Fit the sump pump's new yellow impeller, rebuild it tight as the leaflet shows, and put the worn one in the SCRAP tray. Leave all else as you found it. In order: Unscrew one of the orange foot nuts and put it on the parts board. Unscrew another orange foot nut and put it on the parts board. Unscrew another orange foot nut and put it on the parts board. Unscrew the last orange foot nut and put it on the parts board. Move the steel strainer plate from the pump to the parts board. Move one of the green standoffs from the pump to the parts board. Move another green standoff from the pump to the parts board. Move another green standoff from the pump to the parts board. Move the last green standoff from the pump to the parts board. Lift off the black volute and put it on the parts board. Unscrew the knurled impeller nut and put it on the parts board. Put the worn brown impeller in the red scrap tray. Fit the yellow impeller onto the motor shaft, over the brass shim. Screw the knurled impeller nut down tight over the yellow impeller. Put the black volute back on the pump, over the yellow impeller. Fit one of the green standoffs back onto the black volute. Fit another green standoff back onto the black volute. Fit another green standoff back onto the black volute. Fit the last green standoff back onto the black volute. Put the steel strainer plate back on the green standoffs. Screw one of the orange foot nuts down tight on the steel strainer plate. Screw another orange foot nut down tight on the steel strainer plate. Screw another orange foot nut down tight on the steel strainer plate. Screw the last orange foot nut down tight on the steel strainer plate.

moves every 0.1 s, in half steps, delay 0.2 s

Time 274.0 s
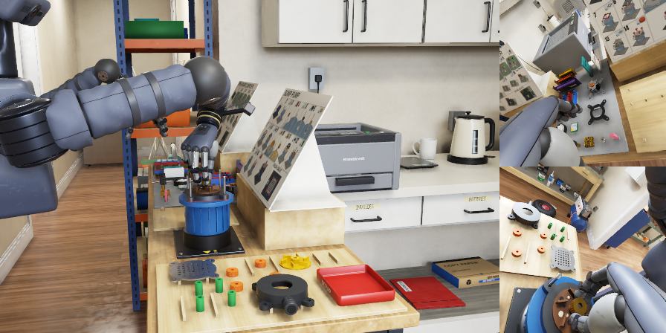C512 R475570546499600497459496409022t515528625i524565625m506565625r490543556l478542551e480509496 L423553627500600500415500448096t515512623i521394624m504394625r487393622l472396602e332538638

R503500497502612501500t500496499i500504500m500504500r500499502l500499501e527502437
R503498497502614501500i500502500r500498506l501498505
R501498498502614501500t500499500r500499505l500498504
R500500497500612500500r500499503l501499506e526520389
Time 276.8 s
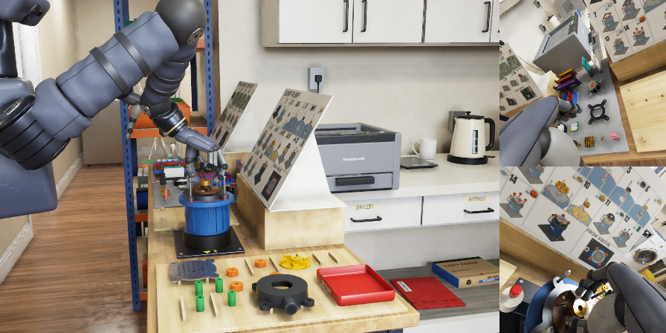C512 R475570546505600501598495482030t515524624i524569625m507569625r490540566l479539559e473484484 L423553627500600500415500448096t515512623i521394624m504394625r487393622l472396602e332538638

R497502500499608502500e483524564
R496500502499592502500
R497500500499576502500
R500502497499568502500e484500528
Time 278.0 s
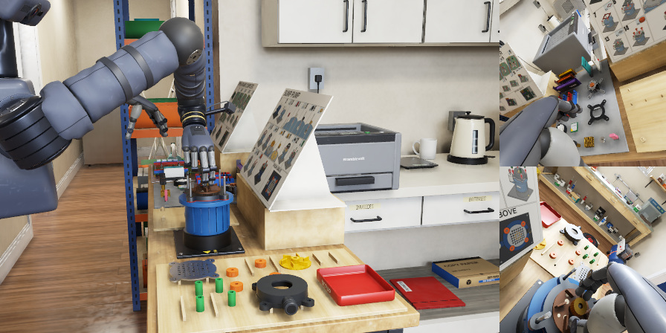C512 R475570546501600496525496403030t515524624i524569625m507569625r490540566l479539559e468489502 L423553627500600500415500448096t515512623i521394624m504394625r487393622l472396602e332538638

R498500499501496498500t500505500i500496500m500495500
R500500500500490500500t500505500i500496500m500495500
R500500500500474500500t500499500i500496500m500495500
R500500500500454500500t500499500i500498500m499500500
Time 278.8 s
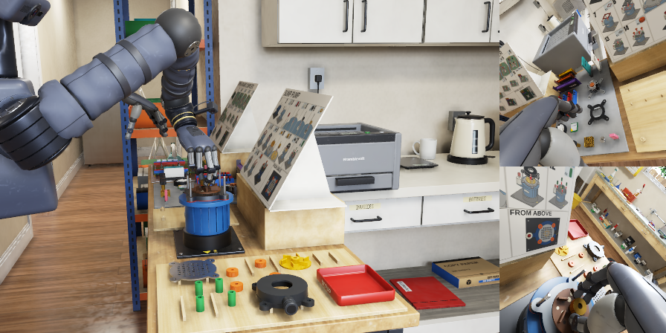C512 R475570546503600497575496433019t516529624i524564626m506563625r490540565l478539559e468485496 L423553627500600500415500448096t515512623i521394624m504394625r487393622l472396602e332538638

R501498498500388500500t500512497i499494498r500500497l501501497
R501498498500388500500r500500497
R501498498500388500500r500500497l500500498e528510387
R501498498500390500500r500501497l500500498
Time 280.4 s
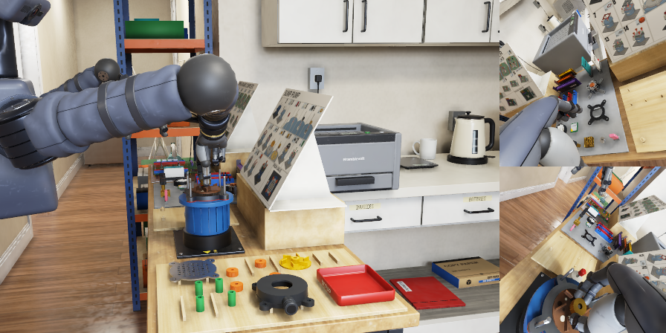C512 R475570545499600504471496596019t515529624i523563625m506563625r490543556l478542551e487514443 L423553627500600500415500448096t515512623i521394624m504394625r487393622l472396602e332538638

R500500503500402500500t500512497
R500500503500392500500
R499500502498388499500
R499500502498386499500e495506614
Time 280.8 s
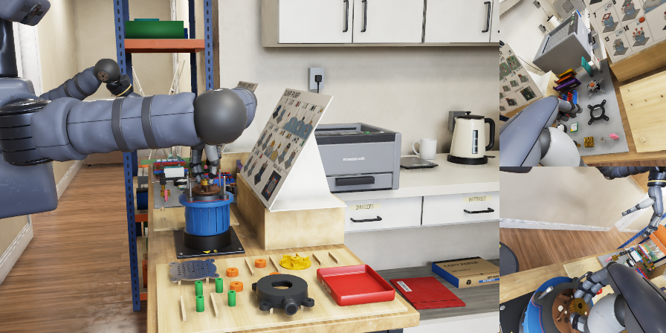C512 R475570545497600503415496553019t515530624i523564625m506563625r490543556l478542551e490524457 L423553627500600500415500448096t515512623i521394624m504394625r487393622l472396602e332538638

R499500502498386499500
R497498503498386499500e478488610
R496500502498386496500e471456599
R496500502498386496500e462422588
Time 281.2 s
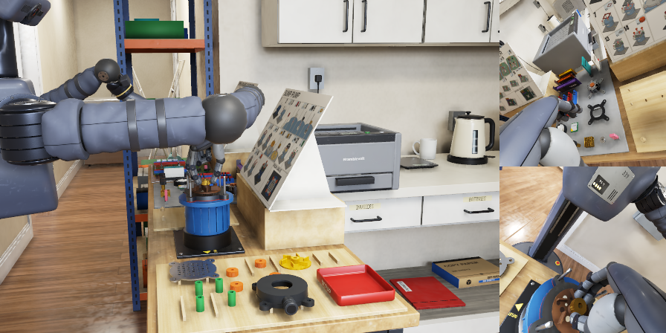C512 R475570545495600500405495470019t516530624i523563625m506563625r490543556l478542551e488524480 L423553627500600500415500448096t515512623i521394624m504394625r487393622l472396602e333538638

R497498500498386496500e459420573
R498498499498386496500e462438557
R498498499497412497500t498513496e472456536
R500498500497458497500
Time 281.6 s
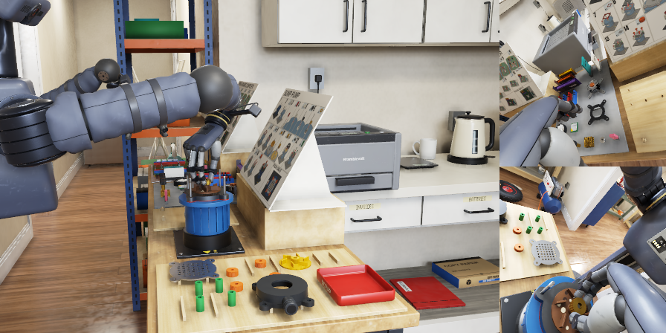C512 R475570546498600497468497405019t516529624i523564625m506562625r490543556l478542551e481510495 L423553627500600500415500448096t515512623i521394624m504394625r487393622l472396602e333538638

hold
hold
Rt497512497
Rt499506498i500497499m500497499
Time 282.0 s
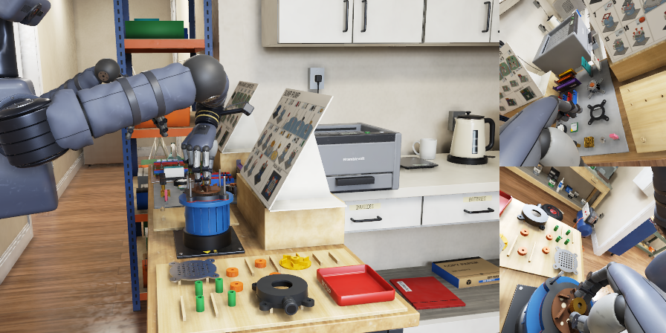C512 R475570546498600496477496403018t516530624i523564625m506563625r490543556l478542551e479508497 L423553627500600500415500448096t515512623i521394624m504394625r487393622l472396602e332538638

R498498499500502497500t501500500i500499500m500499500
R498498499500516497500t500499500i500502500m500501500
R501500498500536497500t500498500i500503500m500503500
R501500498500562497500t499497500i500504500m500505500e510506482
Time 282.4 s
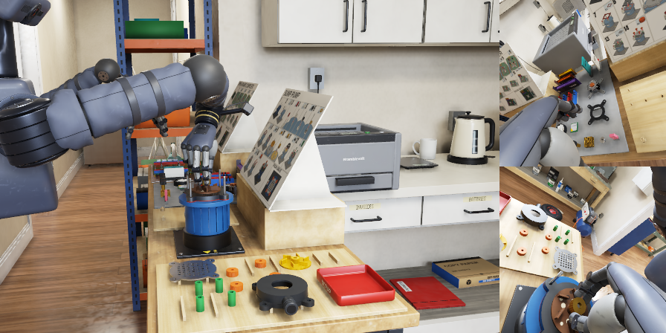C512 R474570546498600496473496404021t517528625i524565626m506563625r490543556l478542551e479508497 L423553627500600500415500448096t515512623i521394624m504394625r487393622l472396602e332538638

R503500497500590497500t500497500i500504500
R504500498501606498500i500502500m500503500r500500501e524502444
R503500497500612500500t499499500m500502500r500498503l500500503
R503498497500614500500t499499500r500498506l501498505
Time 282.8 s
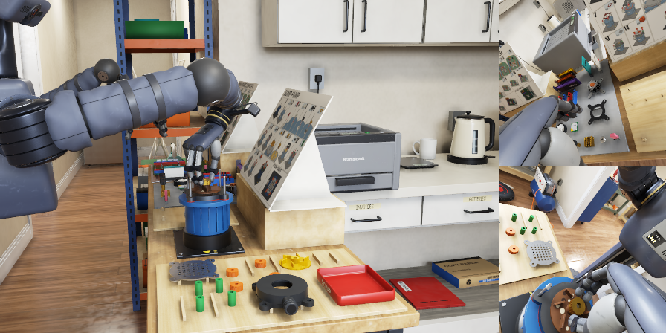C512 R475570546497600498422496438029t516525625i524569625m506568625r490543556l478542551e483509490 L423553627500600500415500448096t515512623i521394624m504394625r487393622l472396602e332538638

R500500497500614500500r500499504l500499503e530516394
R500500497500614500500l501498504e523518383
R501500496503612500500r500500502
R501500498503612500500l501499503
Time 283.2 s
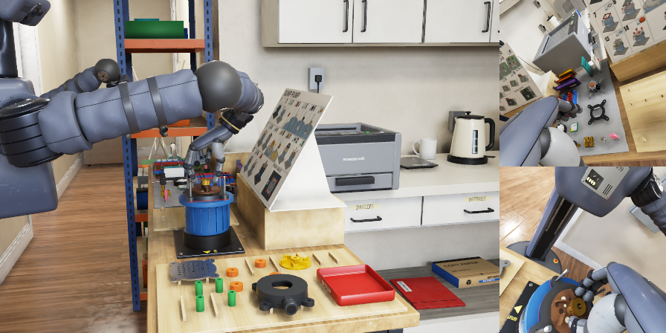C512 R475570546497600500405497529030t515524624i524569625m506569625r490541561l479540557e488512469 L423553627500600500415500448096t515512623i521394624m504394625r487393622l472396602e332538638

R498498499501614498500r500500502l500500502e486462402
R498498499501604498500r500500502e477442422
R498498499503588500500r500500502
R497500500503576500500r500500502e464418480
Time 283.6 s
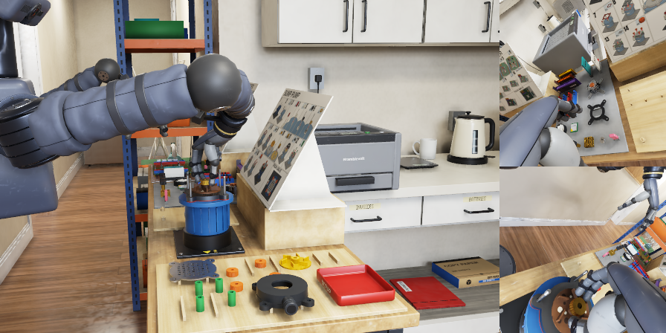C512 R475570545498600502448497585030t515524625i524569625m506569625r490541564l479539559e486505449 L423553627500600500415500448096t515512623i521394624m504394625r487393622l472396602e332538638

R497500500501564498500
R498500499501548498500
R498500499500536500500
R500500500500532500500e454424542
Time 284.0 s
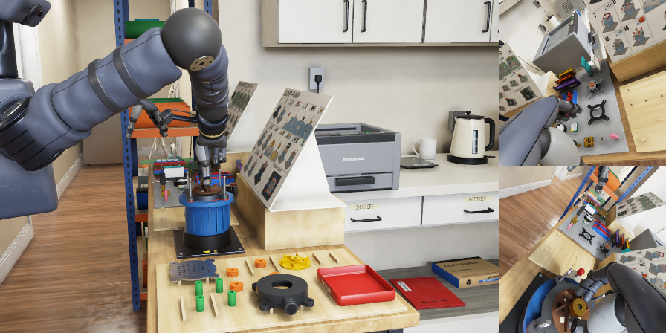C512 R475570546500600504497496600030t515524625i524569625m506569625r490540566l479539559e477487449 L423553627500600500415500448096t515512623i521394624m504394625r487393622l472396602e333538638

R501500498500532500500e463444534
R498500499500532500500e479470519
R498500499499532502500e495494506
R500500500499540502500e519524490
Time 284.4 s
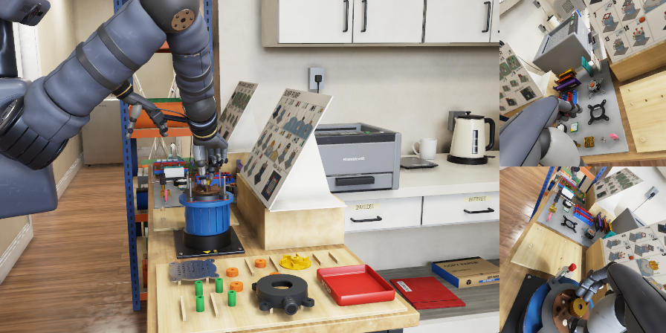C512 R475570545501600504518496598030t515524625i524569625m506569625r490540566l479539559e470475455 L423553627500600500415500448096t515512623i521394624m504394625r487393622l472396602e332538638

R500500500500560500500e541556485
R502498501501578498500
R502498501501592498500
R499498504500604500500
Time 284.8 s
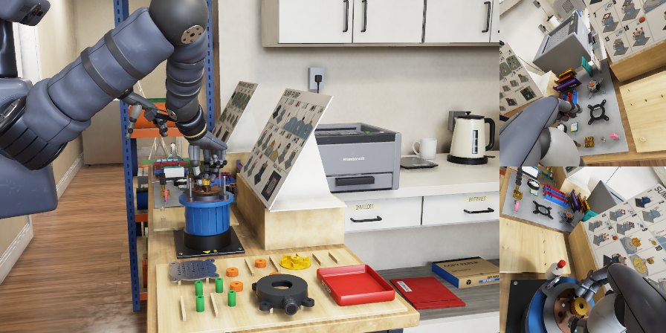C512 R475570545502600503565496576030t515524625i524569625m506569625r490540566l479539559e475482455 L424553626500600500415500448096t515512623i521394624m504394625r487393622l472396602e332538638

R497500503500610500500e473478616
R499502502498612499500
R500500500498614499500e487520605
R500502500499614502500e509552586
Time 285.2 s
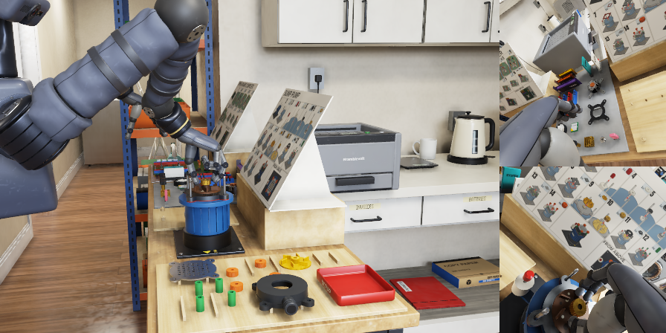C512 R475569546504600501599496514030t515524625i524569625m506569625r490540566l479539559e472479477 L423553627500600500415500448096t515512623i521394624m504394625r487393622l472396602e332538638

R498504499499614502500
R498502499499614502500
R496500502499604502500e482518555
R497500500499590502500
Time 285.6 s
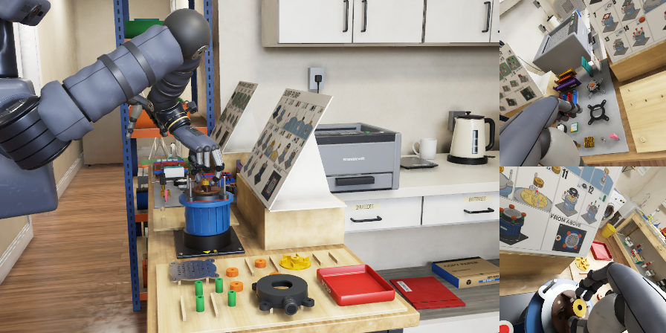C512 R475569545504600498575496434030t515524625i524569625m506569625r490540566l479539559e472488494 L423553627500600500415500448096t515512623i521394624m504394625r487393622l472396602e333538638

R500500500499580502500e483506533
R501502498502554501500e481490523
hold
R499500502500502500500
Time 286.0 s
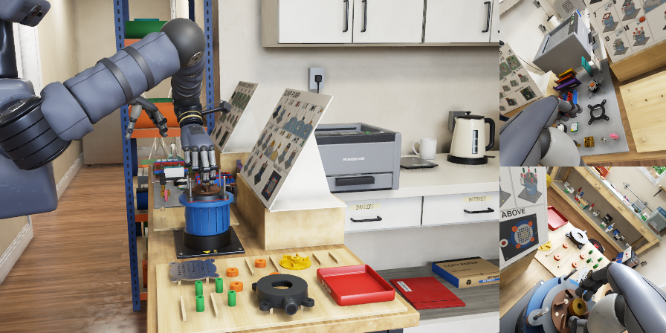C512 R475570545502600497525496403030t515524625i524569625m506569625r490540566l479539559e468489501 L423553627500600500415500448096t515512623i521394624m504394625r487393622l472396602e333538638

R500500500
Rt500503500i500497500m500497500
Rt500505500i500495500m500495500
R500500500500498500500t500505500i500495500m500495500
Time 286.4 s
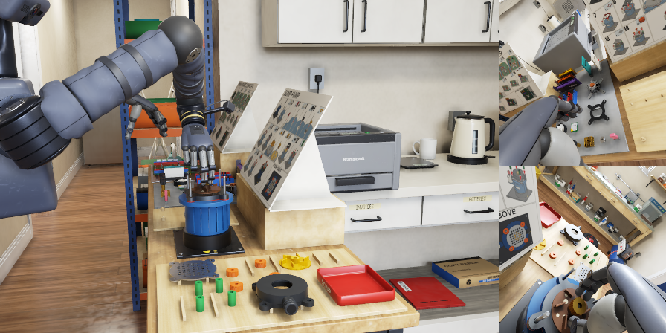C512 R475570546502600496526496403029t515525625i524569625m506569625r490540566l479539559e468489502 L423553627500600500415500448096t515512623i521394624m504394625r487393622l472396602e332538638

R498500499500496500500t500505500i500495500m501495500
R498500499500494500500t499500500i500495500m501495500
R500500500500478500500t500502499i500499499m500499499
R500500500500458500500t500508498i499497499m499498498r500500499l500500499
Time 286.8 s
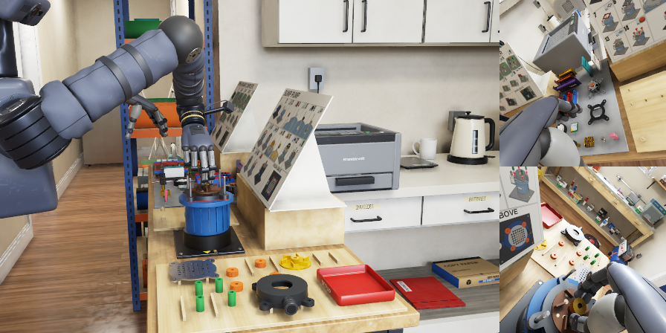C512 R475570545502600496530496405021t516527625i524563626m507563626r490540566l479539559e468489501 L423553627500600500415500448096t515512623i521394624m504394625r487393622l472396602e332538638

R499500502500430500500t501513496i499496498m499496497r500500497l501500497
R500500500500404500500t500513496i499494498m500495498
R500500497500390500500t500512497m500494498r500500497l501501497e529492438
R500498497500388500500r500500497e547514419
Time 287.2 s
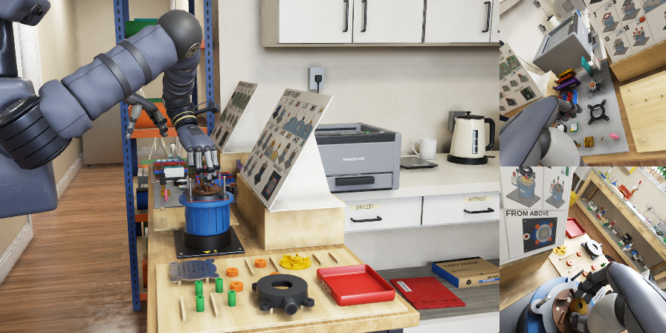C512 R475570546503600497572496430019t516530624i524563625m506564625r490540563l479539557e468485496 L423553627500600500415500448096t515512623i521394624m504394625r487393622l472396602e332538638

R501498498500388500500l500500498
R501498498500388500500r500500497l500500498
R500498500500388500500e531508390
R500498500502390501500r500501497l500501498
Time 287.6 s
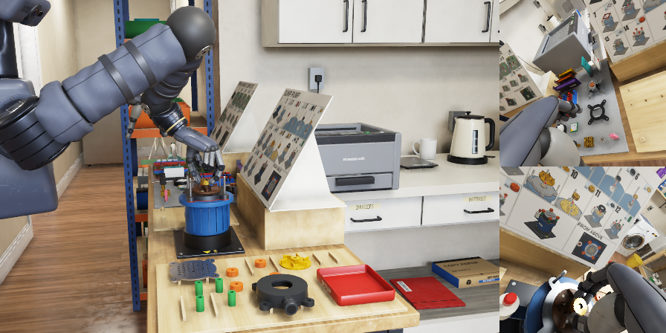C512 R475570546504600500600496509019t516529624i524563625m506563625r490540560l479540554e477487477 L423553627500600500415500448096t515512623i521394624m504394625r487393622l472396602e332538638

R501498498502394501500e520528383
R501500498502398501500
R500498500501410498500r500501498l500501498e503522422
R500500500501428498500
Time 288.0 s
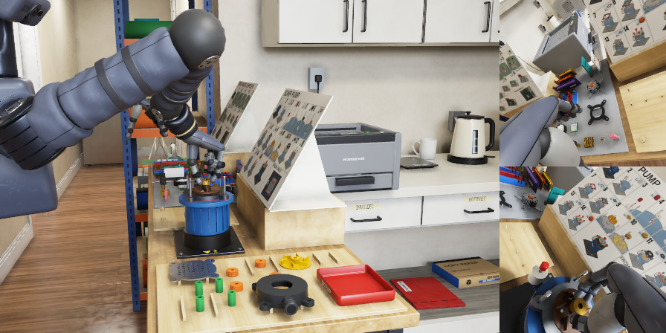C512 R475570545502600502562497579019t515530624i524563625m506563625r490541558l479541552e481492453 L423553627500600500415500448096t515512623i521394624m504394625r487393622l472396602e332538638

R500500500502440501500
R502498501502444501500r499501499
R502498501500442500500e515548479
R502498501500440500500e527582481
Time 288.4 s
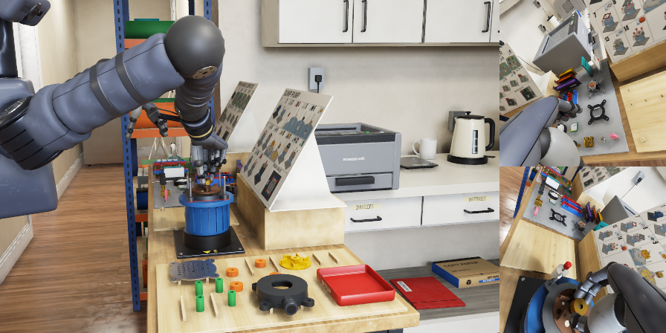C512 R475570545501600504517496599019t515529624i524563625m506563625r490542556l478542551e481495445 L423553627500600500415500448096t515512623i521394624m504394625r487393622l472396602e332538638

R502498501502440501500e527592489
R500498500500440500500e524592502
R499498502500428500500e523602525
R500500503500412500500e520588548
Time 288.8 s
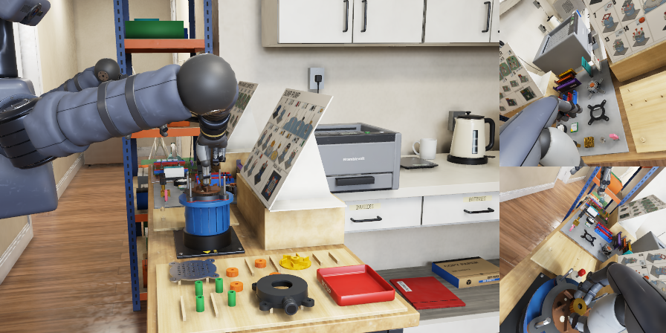C512 R475569545499600504472496596019t516529624i524563625m506563625r490542555l478542551e487513443 L423553627500600500415500448096t515512623i521394624m504394625r487393622l472396602e332538638

R502500501500400500500
R499498502500390500500
R499500502500386500500
R499500502498386499500e494494615 Le500502500
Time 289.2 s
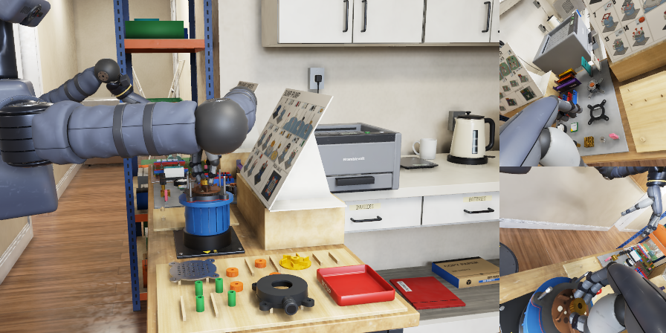C512 R475569545497600503415496553019t516529624i524563625m506563625r490542555l478542551e490527457 L423553627500600500415500448096t515512623i521394624m504394625r487393622l472396602e333538638

R499498502498386499500
R499498502498386499500e479480611
R497500503497386497500e470442600
R496500502497386497500e461410590
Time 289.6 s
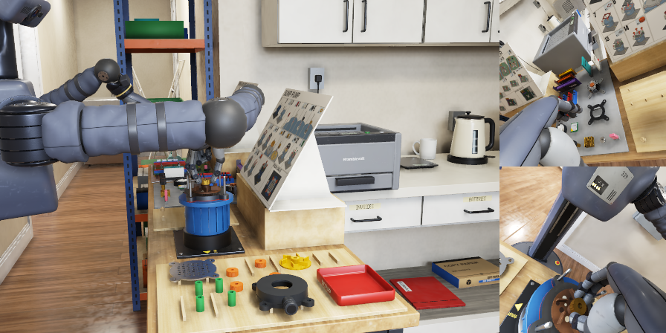C512 R475569546495600500405496471019t516530624i524563625m506563625r490542555l478542551e488526480 L423553627500600500415500448096t515512623i521394624m504394625r487393622l472396602e333538638

R497498500497386497500e459422573
R497498500498386496500e461434556
R498498499497410497500e470452535
R498498499497456497500
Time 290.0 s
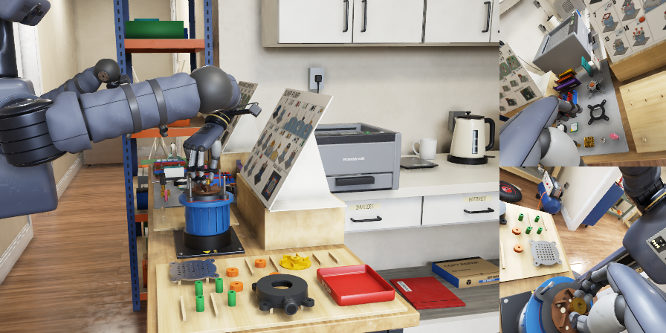C512 R475570546498600498459497409018t517530624i524564625m506563625r490542555l478542551e480510495 L423553627500600500415500448096t515512623i521394624m504394625r487393622l472396602e333538638

R500498500t498512497m500496499r500501500
hold
hold
R498498499498502499500t499506498i499497499m500498499
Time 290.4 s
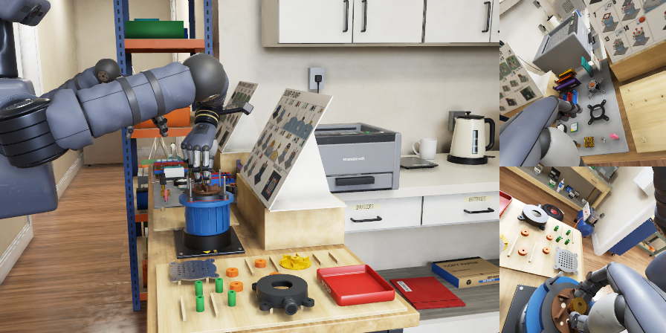C512 R475569546498600497478496403018t516530624i524564625m506563625r490543556l478542551e479507497 L423553627500600500415500448096t515512623i521394624m504394625r487393622l472396602e333538638

R498500499500506500500t501500500i500500501m500499500r500499500
R500500497500524500500t501499500i500502500m500501500
R501498498498548499500t501497500i500503500m500503500e506504490
R501500498500578500500t500497500i500504500m500504500
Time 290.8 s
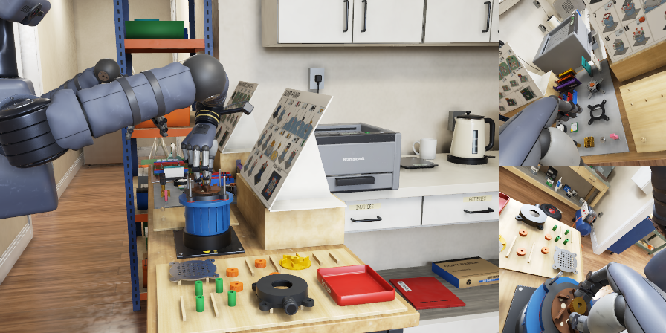C512 R475569546498600496465496407022t516528625i524565625m506564625r490542556l478542551e479508497 L423553627500600500415500448096t515512623i521394624m504394625r487393622l472396602e333538638

R501500498501600498500t500497500i500503500m500504500e522506456
R503500497500610500500m500503500r500499502l500499501
R503498497500612500500t499498500i500501500r500499506l501498505e528500421
R500500497502614501500t499499500r500499505l500499504e530508402
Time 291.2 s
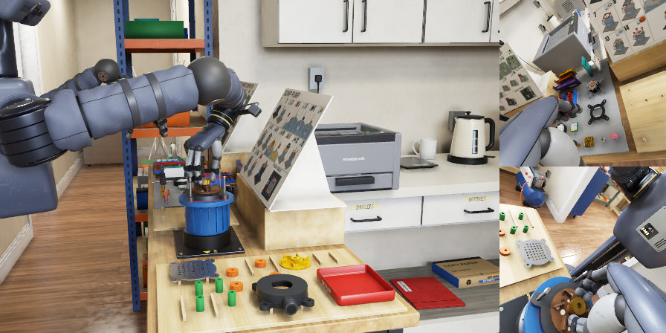C512 R475569546497600498416496447028t516525625i524569625m506568625r490542556l478541551e483509488 L423553627500600500415500448096t515512623i521394624m504394625r487393622l472396602e332538638

R498498499502614501500l500500504e529524388
R500498497502614501500r500500502l500499504
R501500498501614498500r500500502l501499504
R500498497501612498500r500500502e491470396
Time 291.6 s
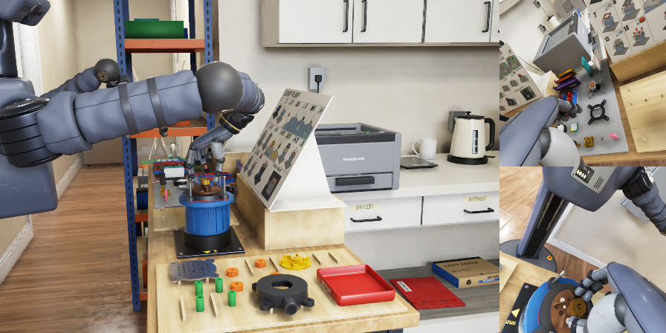C512 R475569546496600500404496529030t516524625i524569626m506569625r490541562l478540557e488512466 L423553627500600500415500448096t515512623i521394624m504394625r487393622l472396602e332538638

R498498499503610500500r500500502
R497498500503598500500r500500502e474440438
R497498500503582500500r500500502
R497498500501572498500e457404498
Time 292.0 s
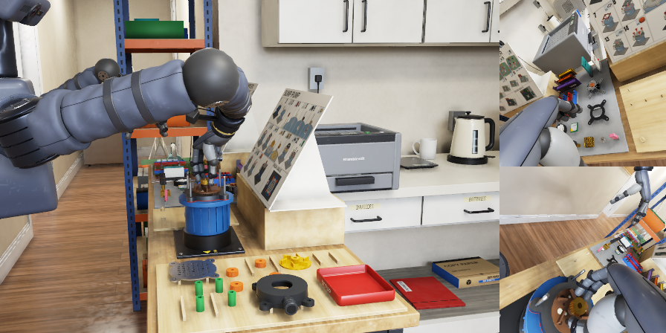C512 R475569546498600503462497593030t516524625i524569626m506569625r490541565l479539559e485503448 L423553627500600500415500448096t515512623i521394624m504394625r487393622l472396602e332538638

R497500500500556500500
R498498499500540500500
R500500500500532500500
R501500498500532500500e458436538
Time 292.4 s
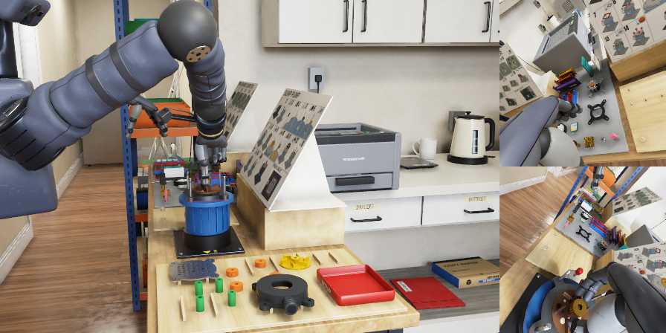C512 R475569546500600504498496600030t516524625i524569626m506569625r490541566l479539559e476484450 L423553627500600500415500448096t515512623i521394624m504394625r487393622l472396602e333538638

R500500497500532500500e472460524
R498500499500530500500e484480513
R498500499500532500500e502502501
R499500502500548500500e529538488
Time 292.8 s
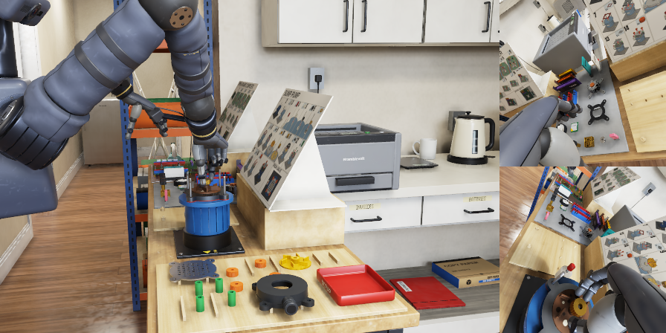C512 R475569545501600504521496598030t516524625i524569626m506569625r490541566l479539559e469475456 L423553627500600500415500448096t515512623i521394624m504394625r487393622l472396602e333538638

R502500501500568500500e546560492
R504498501501582498500
R502498501501596498500
R496500505500606500500
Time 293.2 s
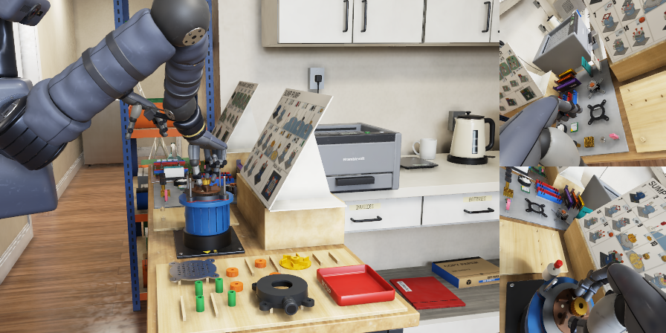C512 R475569545502600503563496577030t516524625i524569626m506569625r490541566l479539559e476483456 L423553627500600500415500448096t515512623i521394624m504394625r487393622l472396602e332538638

R496500505499612502500e469478618
R499500502497614500500
R500500500498614499500e491528600
R500502500500614500500e511556583
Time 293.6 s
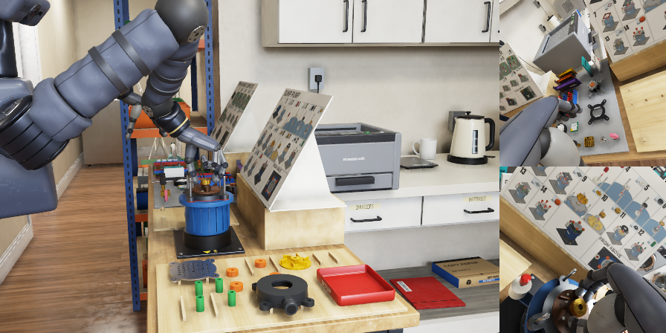C512 R475569546504600501600496506030t516524625i524569626m506569625r490541566l479539559e471479479 L423553627500600500415500448096t515512623i521394624m504394625r487393622l472396602e333538638

R500504497497614503500
R498502499497610503500e483524567
R496500502499600502500
R497500503499590502500e490520536
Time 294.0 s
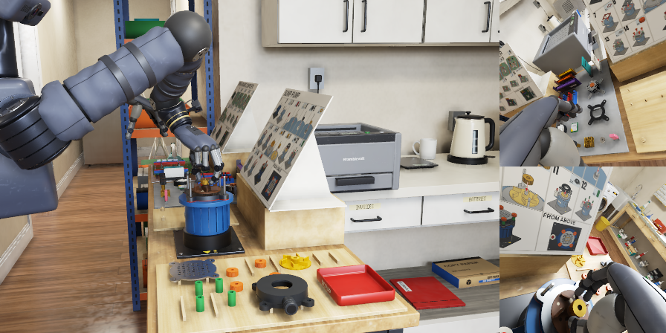C512 R475569545503600498570496428030t516524625i524569626m506569625r490541566l479539559e471488495 L423553627500600500415500448096t515512623i521394624m504394625r487393622l472396602e333538638

R500502500499570502500e481500531
R501500498500536500500
hold
hold
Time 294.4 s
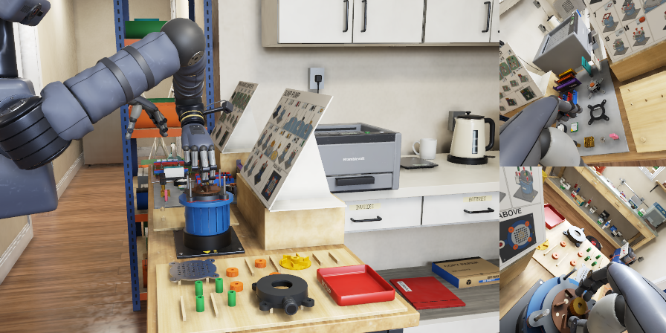C512 R475569546501600496526496404030t516524625i524569626m506569625r490541566l479539559e468489501 L423553627500600500415500448096t515512623i521394624m504394625r487393622l472396602e333538638

R500500500500500500500
hold
Rt499506500i500494500m501495500
R500500500500498500500
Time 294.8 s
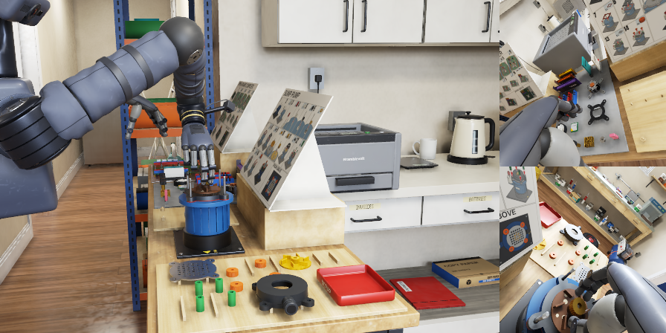C512 R475569546501600496525496403030t516524625i524569626m506569625r490541566l479539559e468489501 L423553627500600500415500448096t515512623i521394624m504394625r487393622l472396602e332538638

Rt500506500i500494500m500495500
R500500500500496500500t500501500i500494500m500494500
R500500500500486500500t500504499i499497499m500498499
R500500500500468500500t501509497i499496498m500497498r500500498l500500498
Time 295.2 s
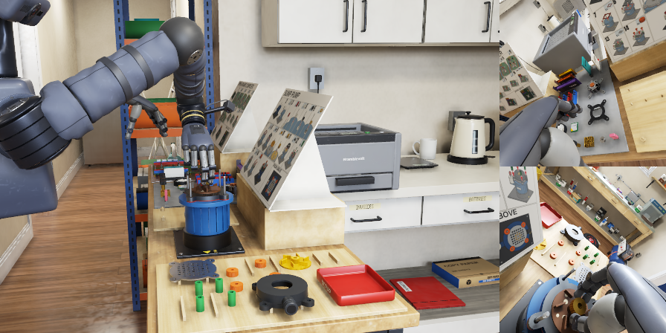C512 R475569546501600496527496404021t515528625i524564626m506564626r490541566l479539559e468489501 L423553627500600500415500448096t515512623i521394624m504394625r487393622l472396602e332538638

R500502500500444500500t501514496i499495498m499495497r500500497e493480486
R500500500500416500500i499494498r500500497l501500497
R501498498500396500500t501512497m500495498r500500497e516480450
R500500497500390500500t501511497r500500497l501501498e541504430
